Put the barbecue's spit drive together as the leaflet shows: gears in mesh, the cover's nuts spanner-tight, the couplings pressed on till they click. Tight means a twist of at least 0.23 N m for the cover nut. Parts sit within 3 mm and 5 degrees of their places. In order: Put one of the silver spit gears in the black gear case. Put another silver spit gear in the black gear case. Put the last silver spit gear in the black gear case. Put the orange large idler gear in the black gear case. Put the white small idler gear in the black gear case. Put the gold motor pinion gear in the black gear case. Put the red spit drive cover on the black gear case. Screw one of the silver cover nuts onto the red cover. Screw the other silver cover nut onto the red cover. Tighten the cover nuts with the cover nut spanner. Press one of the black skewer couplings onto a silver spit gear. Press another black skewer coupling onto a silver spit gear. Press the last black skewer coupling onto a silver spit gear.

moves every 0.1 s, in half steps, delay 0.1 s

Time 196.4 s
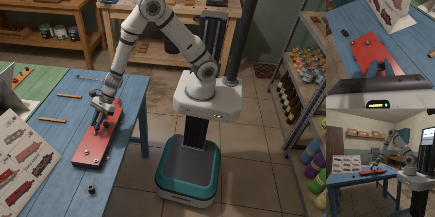C544 R422703429459575448421499561021e490577471

R494500491
R494502491
R493504493
R496506495
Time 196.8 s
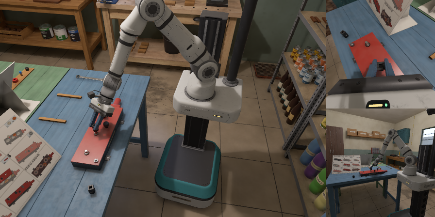C544 R421703427459575448421500561021e489578470

R498508499
R500510500
R500512500
R499516502
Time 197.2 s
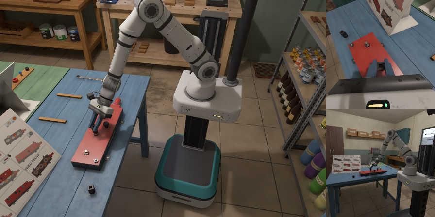C544 R420704427459575447421500561021e488579470

R499514502
R499514502
R499518502
R497522501501500498500
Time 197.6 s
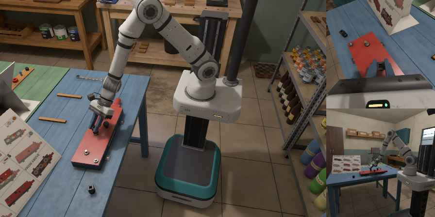C544 R420705427459574447421500561021e487580469

R497524501
R498526499
R498502499500500500500
hold
